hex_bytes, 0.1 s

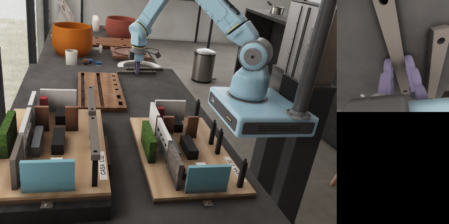R -94 491 1583, 0 100 1, -31 -1 95, 18. Base. Camera 508, 4 40 92, 99 -11 0

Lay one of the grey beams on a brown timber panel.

7FE7BE7878007FF7C7D5C800800800
